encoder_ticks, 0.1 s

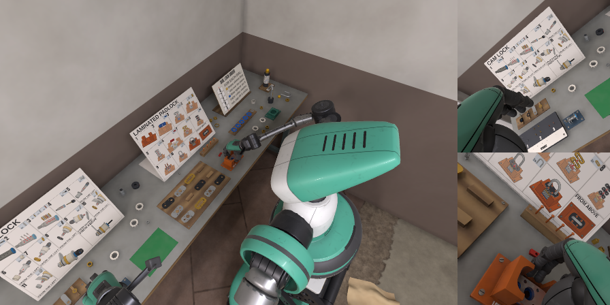R joints 76 69 -97 115 32 -50 69, 496 -260 28, 4 -3 -100, 100 2 4, 38, tips 15 20 124, 23 73 126, 7 73 126, -10 40 60, -22 40 54. L joints -1 67 63 114 81 -111 3, 328 498 381, 0 0 -100, -100 0 0, 96, tips 15 12 123, 21 -106 124, 4 -106 125, -13 -107 122, -28 -104 102. Torso joints 253. Base. Camera 12 466 1127, 36 -52 -77, -82 -57 0
2913,2836,943,3353,2407,1484,2834,38,15,20,124,23,73,126,7,73,126,-10,40,60,-22,40,54,2033,2809,2769,3343,2969,787,2082,96,15,12,123,21,-106,124,4,-106,125,-13,-107,122,-28,-104,102,253,0,0,2048

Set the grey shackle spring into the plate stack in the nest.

2925,2846,952,3367,2428,1472,2819,38,15,20,124,24,73,126,7,73,125,-10,41,63,-22,40,56,2033,2809,2769,3343,2969,787,2082,96,15,12,123,21,-106,124,4,-106,125,-13,-107,122,-28,-104,102,253,0,0,2048
